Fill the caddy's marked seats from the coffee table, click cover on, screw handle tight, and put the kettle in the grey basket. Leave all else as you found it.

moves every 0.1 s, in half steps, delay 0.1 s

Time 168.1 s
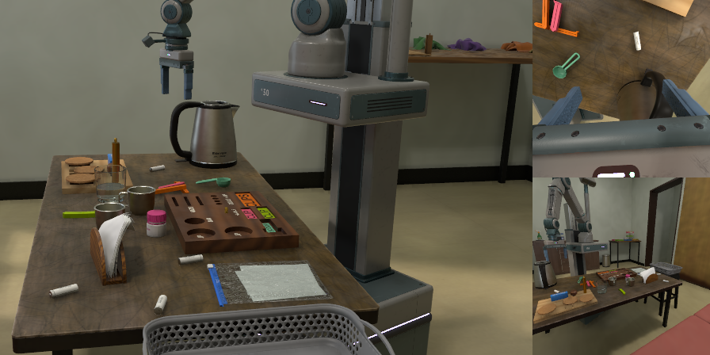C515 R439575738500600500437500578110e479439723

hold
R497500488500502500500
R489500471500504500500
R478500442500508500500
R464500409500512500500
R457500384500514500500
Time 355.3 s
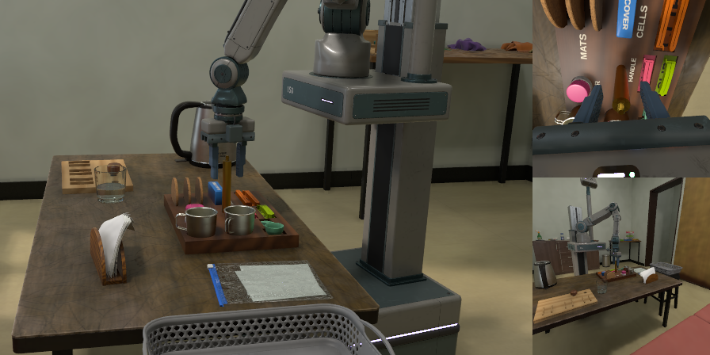C515 R482603625500600501585500553050e525467619

R500500500500384500500
R500498500498382500500e466482524
R500498502500382500500
R500500502500382500500
R498500500500382500500
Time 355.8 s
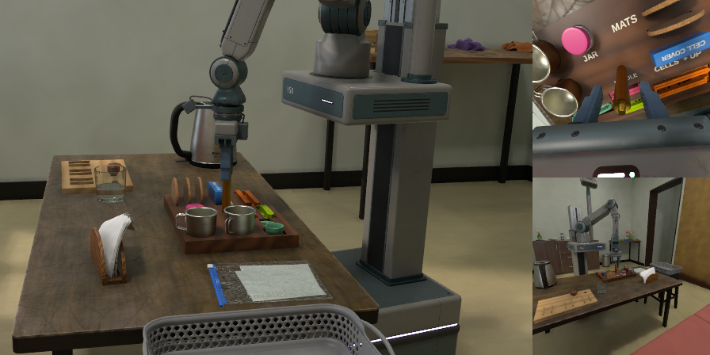C515 R482603625500600501483499598050e514462627

R498500500500382500500
R500500500500384500500
R500500500500384500500
R500500502500384500500
R500500500500384500500
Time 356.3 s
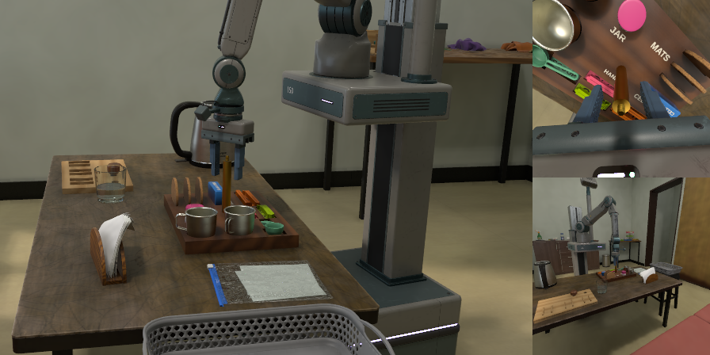C515 R482603625500600501409500541050e506460633

R500500500500382500500
R500500500500382500500
R500500502500384500500e485498512
R500500502500384500500
R500500500502384500500
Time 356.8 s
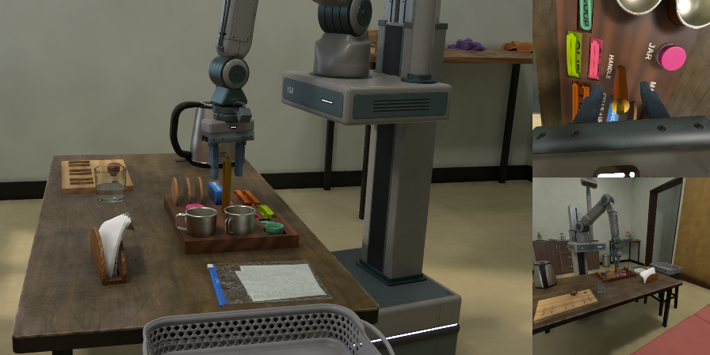C515 R482603625500600500428500431050e499459639

R498500500500384500500
R500500500500384500500
R500498502500382500500
R500500500500382500500
R498500500500384500500
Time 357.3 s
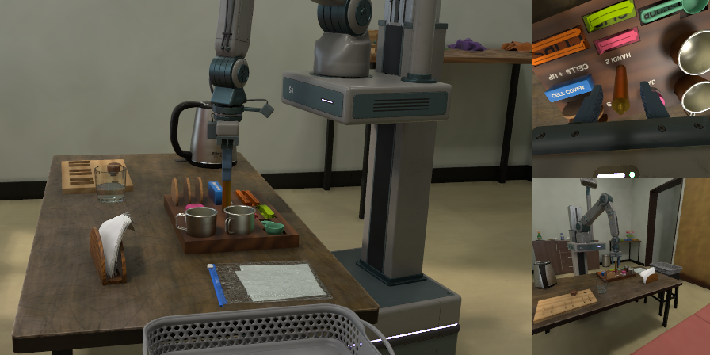C515 R482603625500600501527501404050e494459643

R498500502500392500460
R500500500500432500460
R500500500500474500463
hold
R498500502500510500500
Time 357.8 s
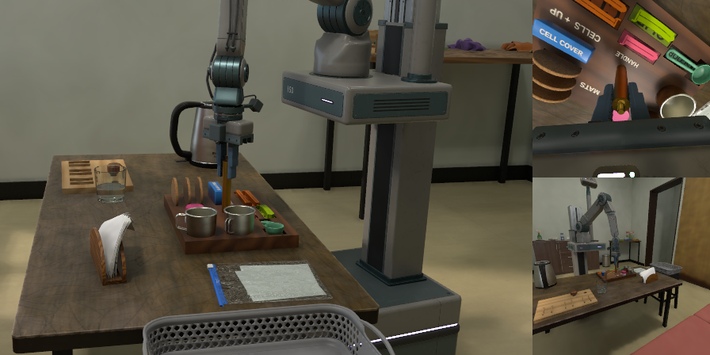C515 R482603624500600500579500439019e492459646

R500502502500550500500
R500504502500592500500
R500504502500614500500
R500504500500620500500
R500504500500620500500
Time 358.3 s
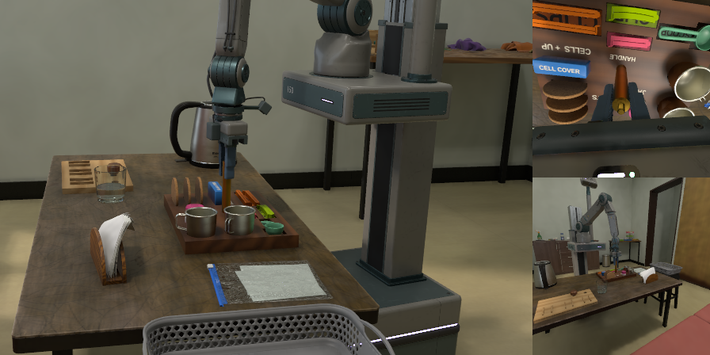C515 R482603625500600500536500407019e494459644

R500504500500620500500
R500504500500620500500e522504478
R500504500500620500500
R500504500500620500500
R500504500500622500500
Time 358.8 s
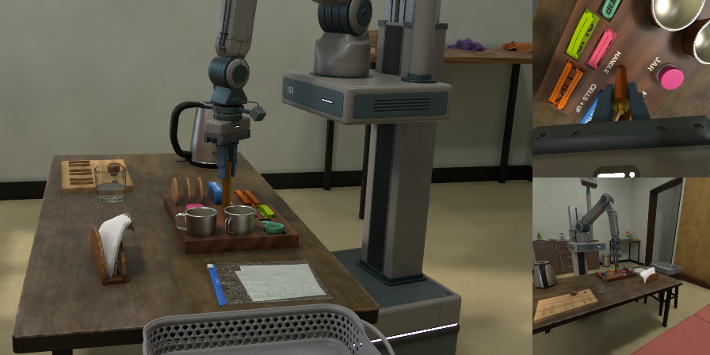C515 R482603625500600501427500431019e500459638

R500504498500622500500
R500504498500620500500
R500504498500620500500
R500504498500620500500e529508473
R500504498500620500500
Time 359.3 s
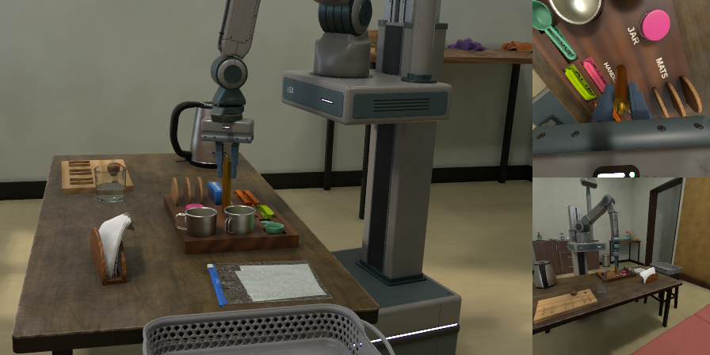C515 R482603625500600501405500532019e506460633

R500504498500620500500
R500504498500620500500
R500504498500620500500e541518467
R500504498500620500500
R500504498500620500500
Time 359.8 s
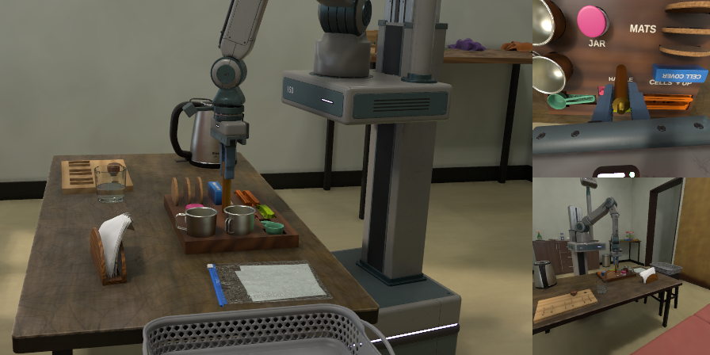C515 R482603625500600501483500599019e515463626

R500504498500620500500
R500504498500620500500e539524470
R500504500500620500500
R500504500500620500500
R500504500500620500500e528522479
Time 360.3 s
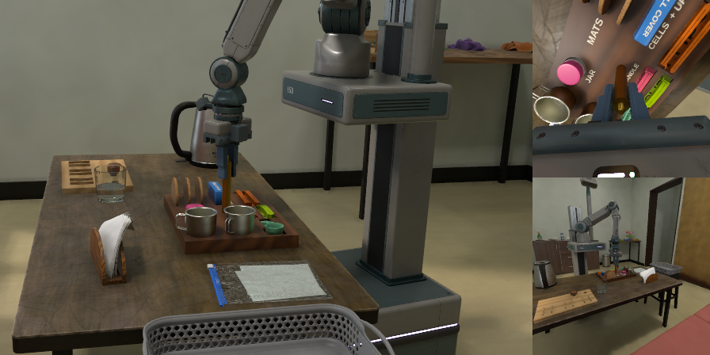C515 R482603625500600500571500570019e523466620

R500504500500620500500
R500506500500620500500
R500506500500620500500e523520486
R500506500500620500500
R502506500500622500500e521520486
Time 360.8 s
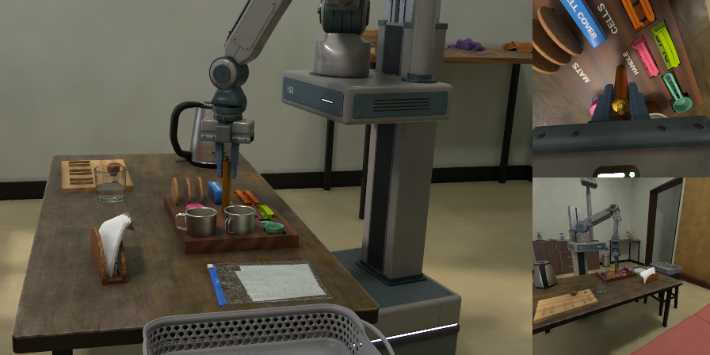C515 R482603625500600500592500461019e530471616

R502506500500622498500
R502506500500620498500e517518488
R502506500500620500500
R502506500500612500500
R502506500500572498500
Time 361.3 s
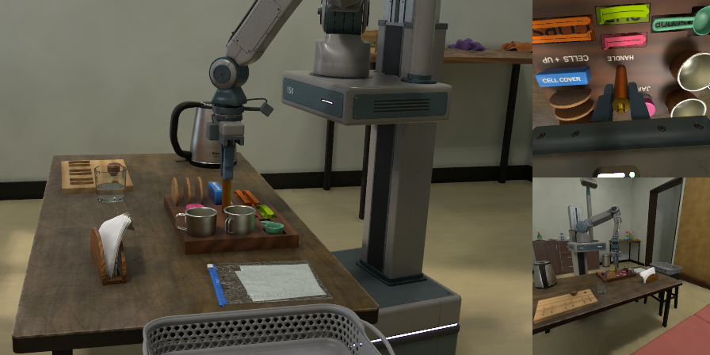C515 R481603625499600500509501400019e534474614

R502504498500528498500
hold
hold
R502502498500502498531
R502500500500494500500e506504497
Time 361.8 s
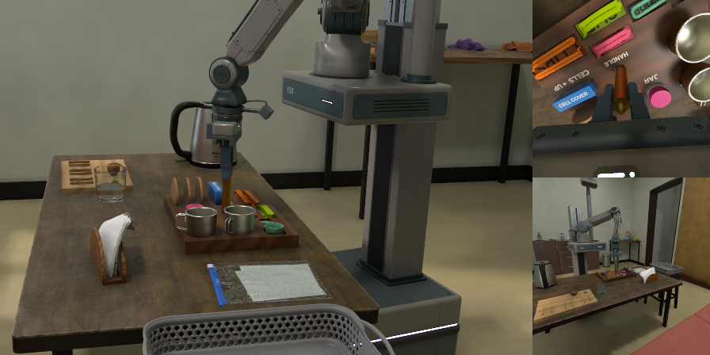C515 R481603625500600501488501401019e534474613

R502500500500456500500
R500498500500414500500
R498498498500392498500e488490505
R500500500500386498500
R500500500500386500500
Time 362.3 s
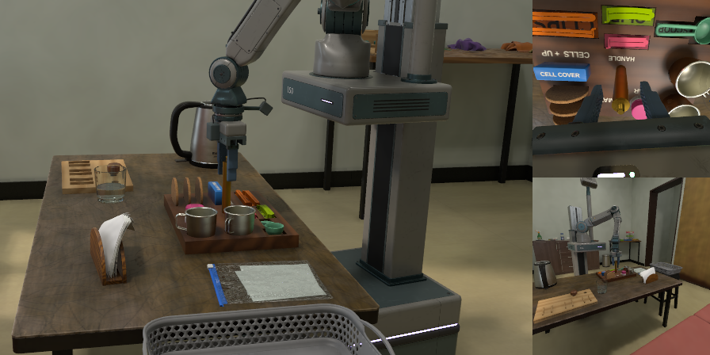C515 R482603625500600501548501412050e533473614

R500500500498386500500e485486510
R500498500498386500500
R500500500500386500500
R500500500500386500500
R500500500500386500500e479486512
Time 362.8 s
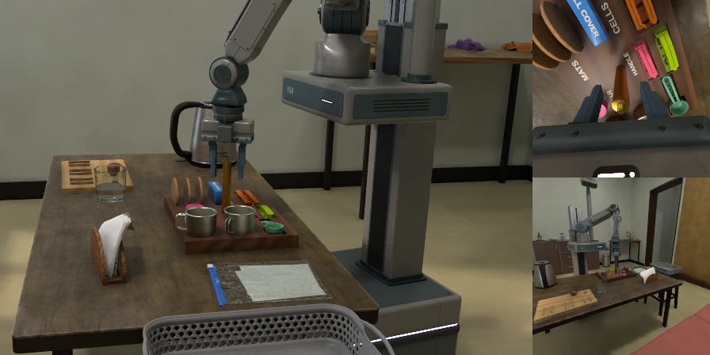C515 R482603625500600501600500497050e528469617

R500500500500386500500
R500500500500386500500
R498498500500386500500e472484519
R500498500500386500500
R500500500500386500500
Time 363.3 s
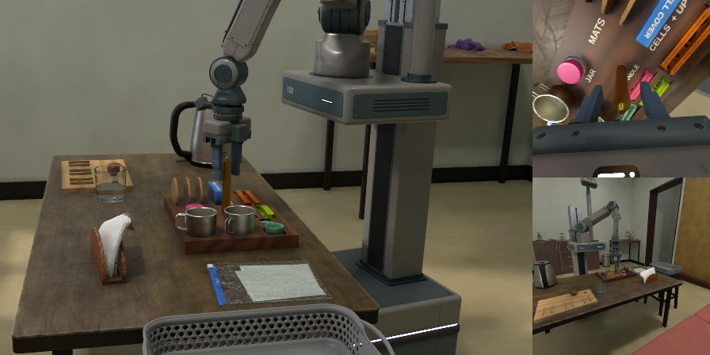C515 R482603624500600501543499590050e520464622

R498500502500388498500e464486524
R500500502500388498500
R502500500500386500500
R500500500500386500500
R498500500500386500500
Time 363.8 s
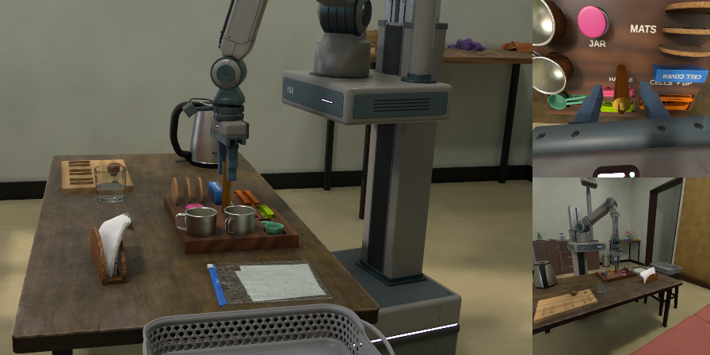C515 R482603625500600501453499588050e512461628

R498500500500386500500
R500500500500388500500
R502500500500388500500
R500500500500388500500e482496518
R500500502500388500500
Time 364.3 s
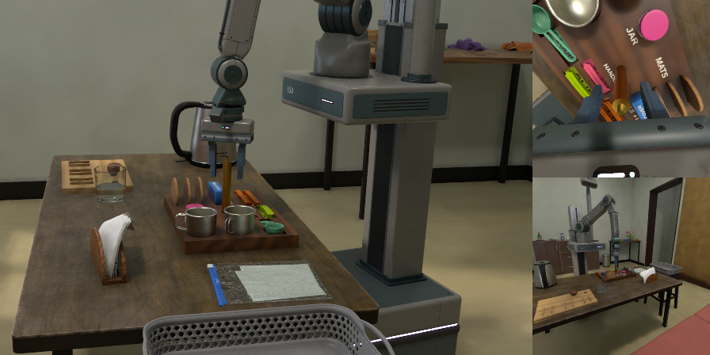C515 R482603624500600501400500493050e503459636

R500500502500386500500
R500498500500386500500
R500500500500396500460
R500500500500434500460
R500500502500476500460
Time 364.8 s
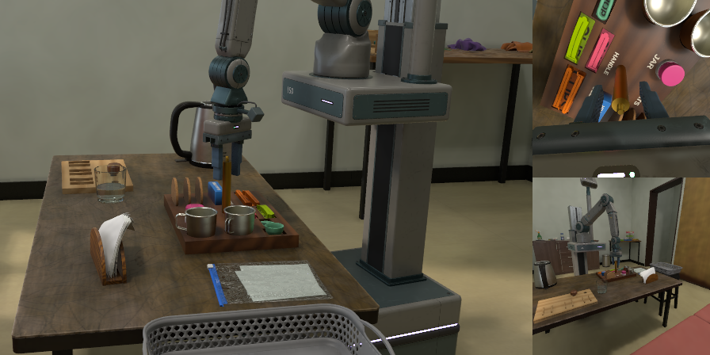C515 R482603625500600500444500417019e498459640

hold
R500500500500510500500
R500502500500550500500
R500504500500594500500
R500504500500618500500e520506478
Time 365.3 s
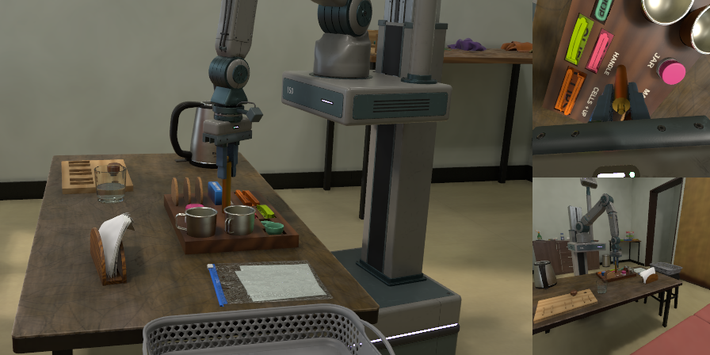C515 R482603625500600501421500439019e499459639

R500504500500624500500
R500504500500624500500
R500506500500622500500
R500506498500622500500
R500506498500624500500e531512471
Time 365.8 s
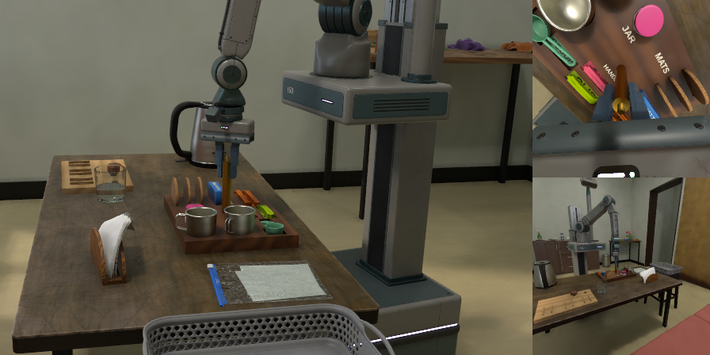C515 R482603625500600501410500544019e506460633

R500506498500624500500
R500506498500624500500
R500506500500624500500e539516468
R500508498500624500500
R500508498500624500500
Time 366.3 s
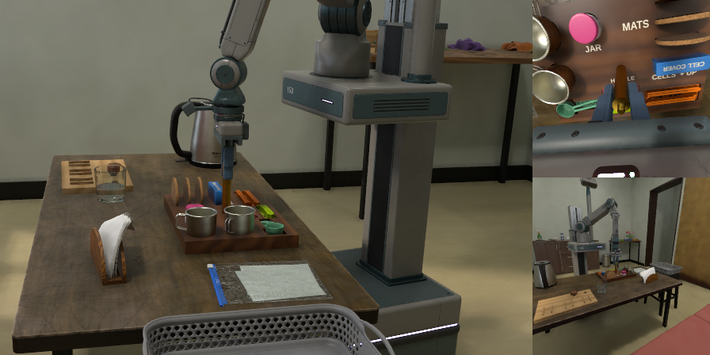C515 R482603625500600501490499599019e514462627

R500508498500622500500e537524470
R500508500500622500500e535526472
R500508500500624500500e531526475
R500508500500624500500e528524477
R500510498500624500500e524524479
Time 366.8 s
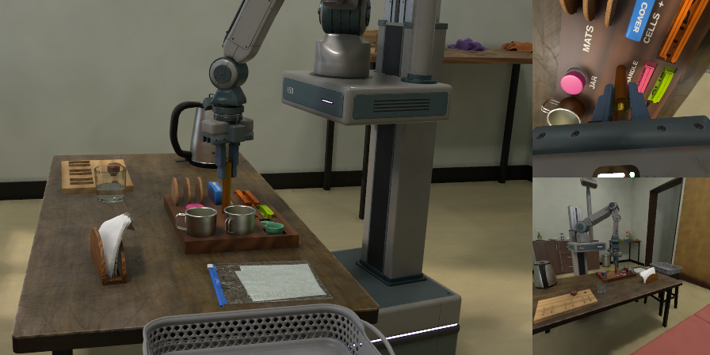C515 R482603625500600500585500553019e524467620

R500510498500624500500e522522482
R500510500500624500500e520522484
R500510500500624500500e517522486
R500510500500622500500e517522486
R502510500500622500500e513520489
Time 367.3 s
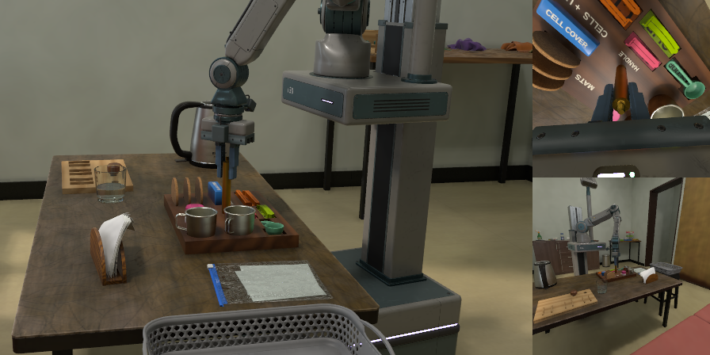C515 R482603625500600500585500447019e530471616

R502510498500622500500e513520489
R502510498500622498500e511518489
R500510498500614498500e507516491
R502508500500574500500e507514493
R502508500500532500500e502508496
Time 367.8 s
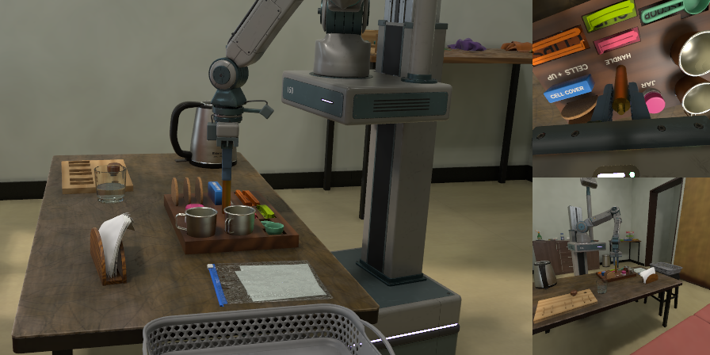C515 R481604625500600501495501400019e534475613

hold
hold
R502504498500502498513
R502500498
hold
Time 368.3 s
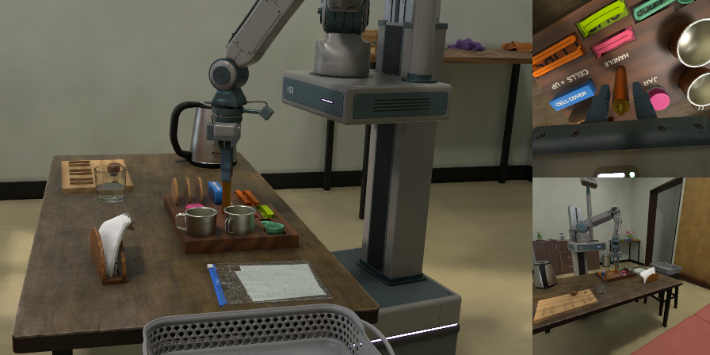C515 R482604625500600501492501400032e534474613

hold
hold
hold
R500486502
R500470502
R500444500
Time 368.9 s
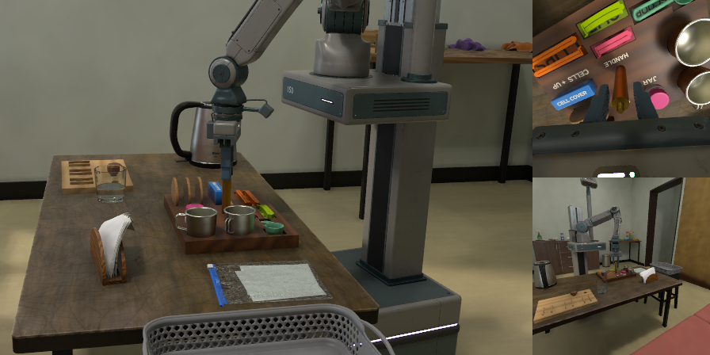C515 R482602625500600500492500400032e534474613

R498424502500496500500
R486428516500484500500
R469448533500468500525e488464523
R444474558500440500500
R422492581500416502500
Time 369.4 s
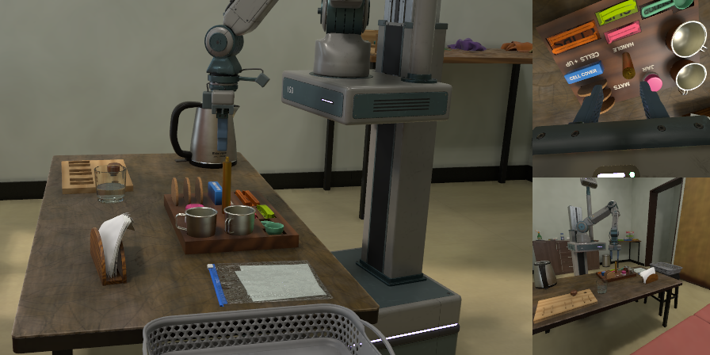C515 R475586631500600500517500401057e533460621

R408500594500404502500
R406500597500400500500
R406500597500398500500
R406500599500396500500
R406498599500396502500e403502573
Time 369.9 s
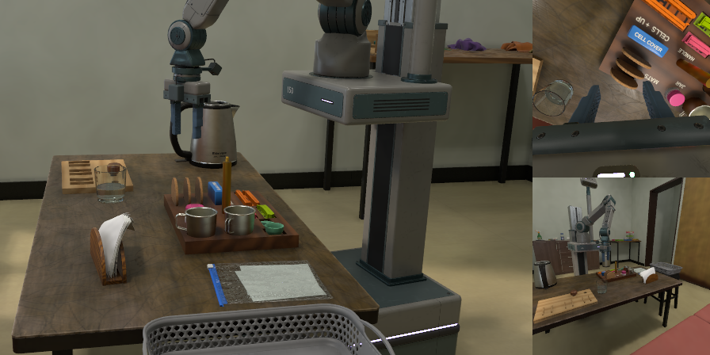C515 R454586654500600500583500444057e508458633

R406500599500398502500
R408512596500400500500
R408524596500400500500
R412538594500402500500
R413548592500404502500
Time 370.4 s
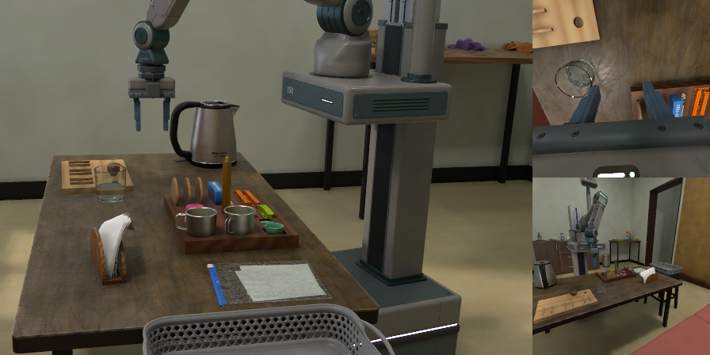C515 R427590683501600500591500541057e478464659

R415556590500406502500
R417556589500408502500
R419556587500410500500e441576587
R422552581500414502500e450578582
R440542563500434502500
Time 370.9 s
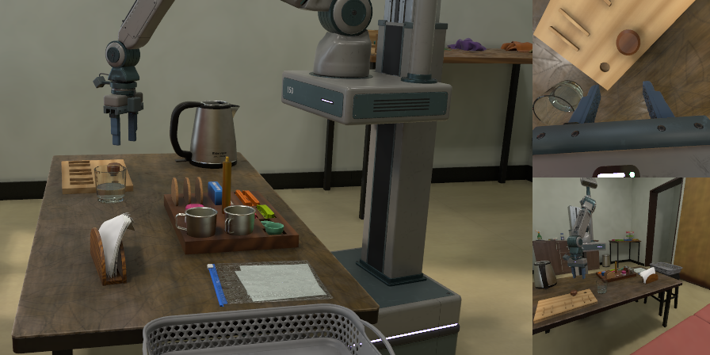C515 R406605706501600500530500595057e461482683

R460526542500456502500
R480512518500478500500
hold
hold
hold
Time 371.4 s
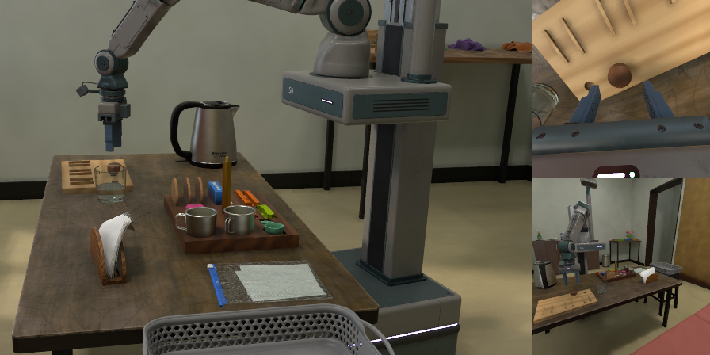C515 R400609712501600500510500599057e459488689

hold
R500510500
R500524500
R502546498
R502560498
R502564498
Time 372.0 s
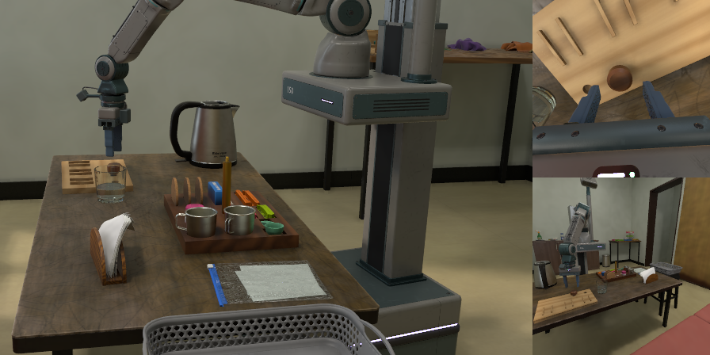C515 R400614712501600500511500599057e458492689

R500558498
R500540498500500502500
R500522498
hold
hold
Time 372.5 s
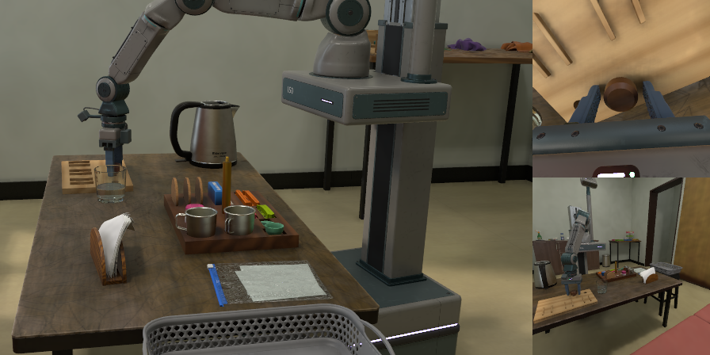C515 R401627711500600500511500599057e456503690

R500500500500500500475
hold
hold
hold
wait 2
R502484500500498500500
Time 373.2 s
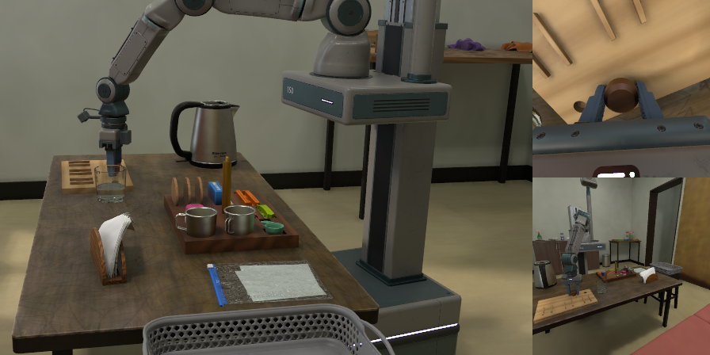C515 R400627711500600500511500599040e456503690

R508466495500492500500
R522444478500470500500
R542430457500446500500
R556416440500426500500
R567414428500412498500
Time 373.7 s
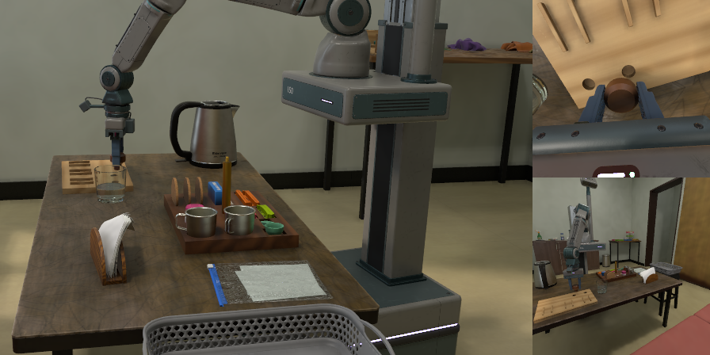C515 R405616707499600500490500599040e459489689

R571414426500404498500
R573412426500404500500e554396478
R573412426500404500500e560402477
R572414424502404498500e563408485
R572420424502402498500e563418491
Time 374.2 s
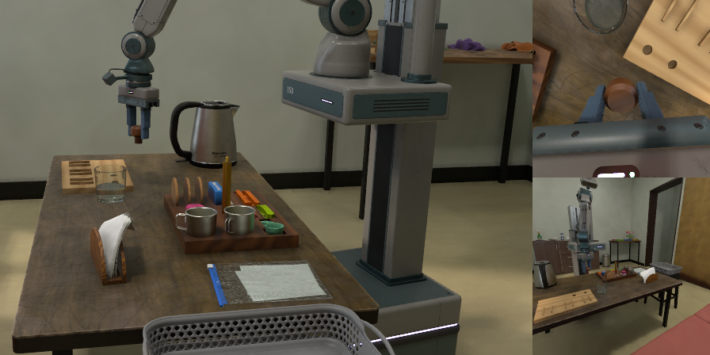C515 R423593687499600500418500558040e472461684

R574432424500400498500e561430491
R576456421500400498500
R576478421500400500500
R574494422500398500500
R574498422500398500500
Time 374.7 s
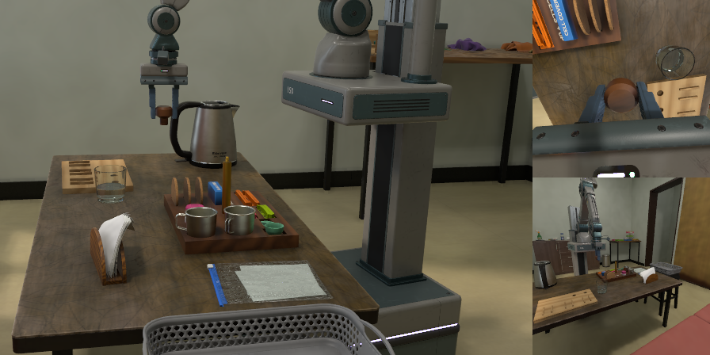C515 R443578666500600500405500470040e486444680

R576500421500400498500
R576500419500400498500
R574500422500400500500
R574500422500400500500
R576500421500400500500
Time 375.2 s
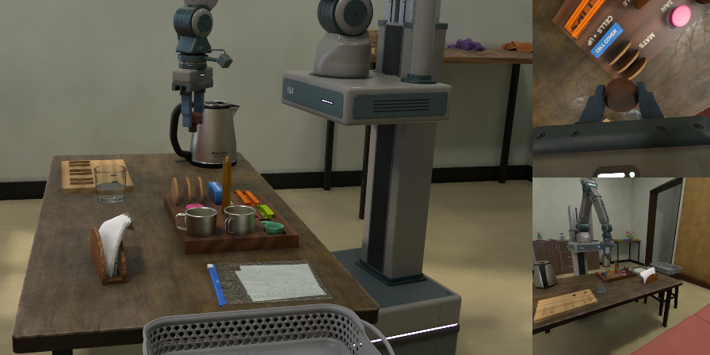C515 R464578643500600501477501403040e492441672

R574500424500402498500e514502464
R563502433500414498500
R551506446500432500500
R531524469498458500500
R514540484498480500500
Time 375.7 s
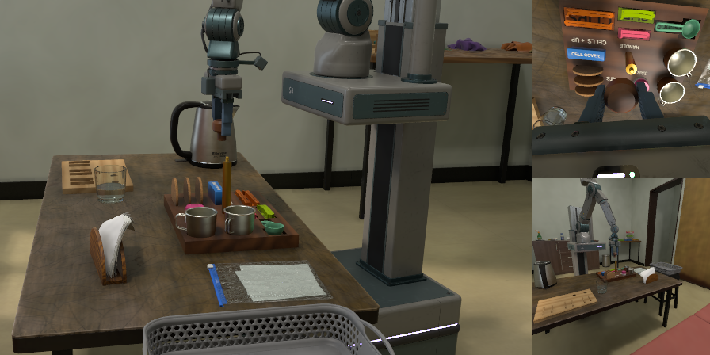C515 R480579627500600501548501412040e495442665

R504532496
R500512500500500500500
R500500502
hold
hold
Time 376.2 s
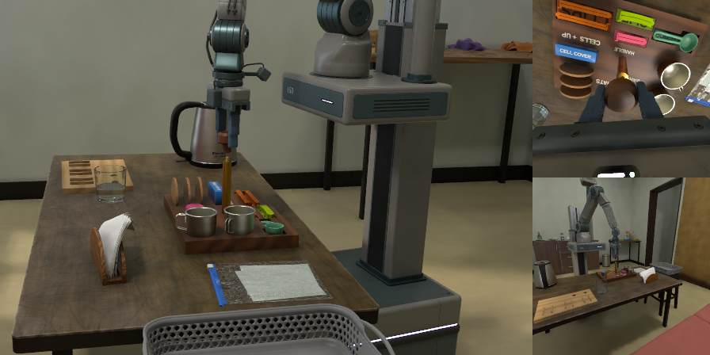C515 R482585625500600501555500417040e493446661

R500506500
R500514498
R500516498
R500512500
R500512502
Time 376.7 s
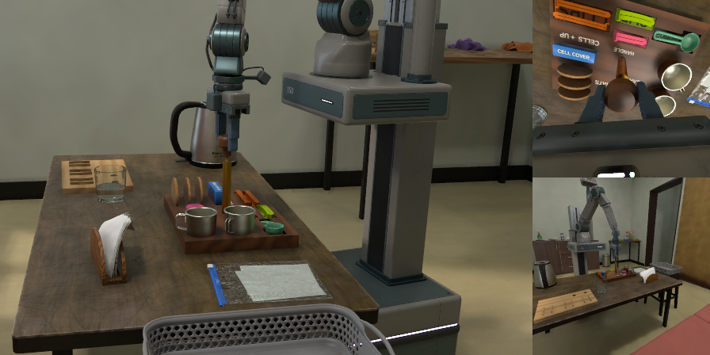C515 R482587624500600501555500417040e492448659

R500514500
R498514500
R498506500
R498504500
hold
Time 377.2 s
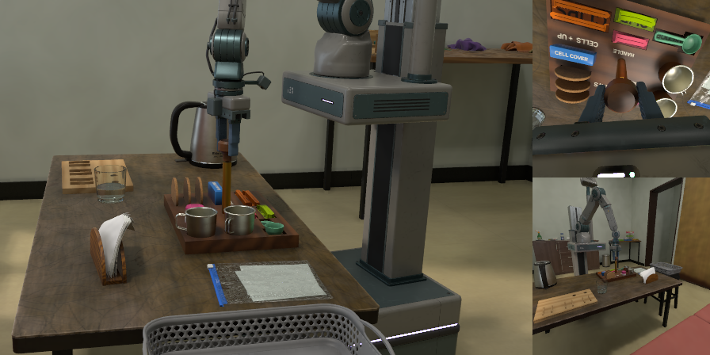C515 R482589624500600501555500417040e492450657

hold
R498504500498548500500
R498504500498598500500
R498504500500618500500
R498504500500620500500
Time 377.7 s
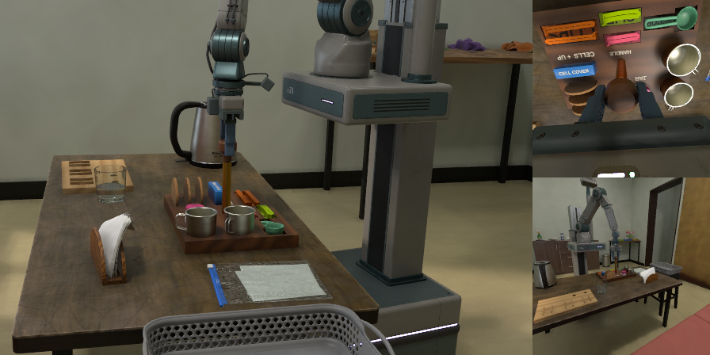C515 R482589624501600500503500400040e495449654

R498504500500620500500
R498504500500620500500
R500504500500620500500e531500469
R500504500500622500500
R500504502500622500500
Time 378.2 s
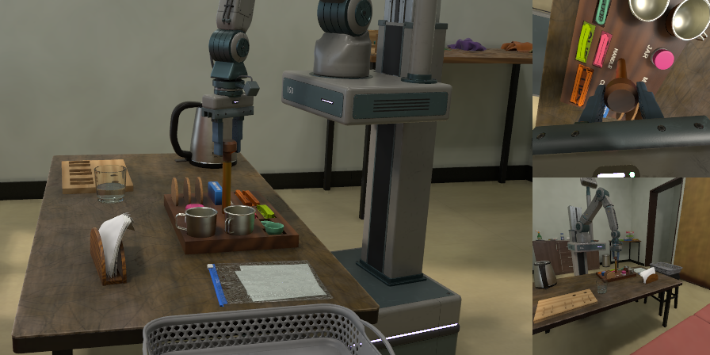C515 R482589625500600500413500451040e503448647

R500504502500620500500
R500504500500620500500
R500504500500620500500
R500504500500620500500
R502504500500620500500
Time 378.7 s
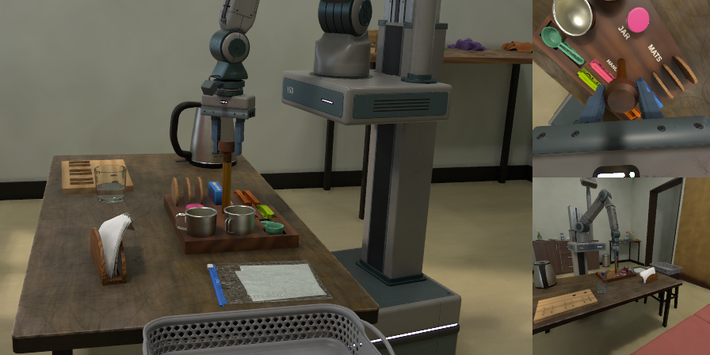C515 R482589625500600500416500554040e509448641

R502504500500622500500e535510468
R502504500500622500500
R502504500500620500500
R502504500500620498500
R502504500500620498500e539518466
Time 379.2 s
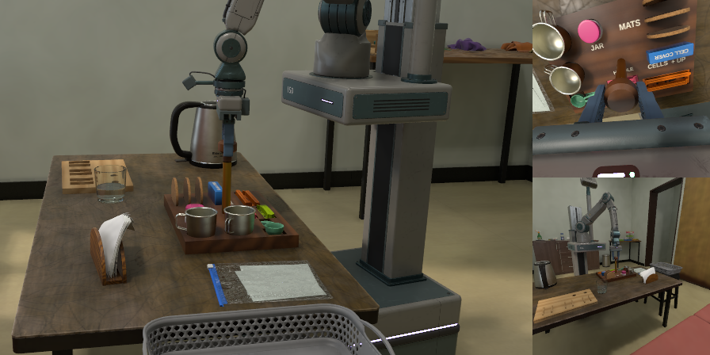C515 R482589625500600500509500600040e519451633

R502504498500620500500
R502504498500620500500
R502504498500620500500
R502504498500620500500
R502504498498620500500e535526472
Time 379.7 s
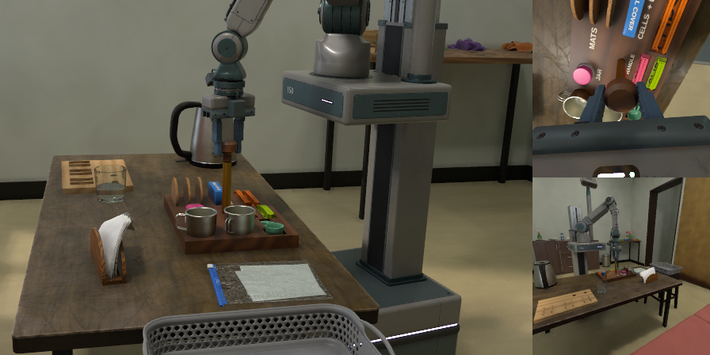C515 R482589625500600501592500538040e529456625

R502504498498622498500
R502504498500622498500
R500504498500620498500e529528475
R502504498500620500500
R502504498500620500500
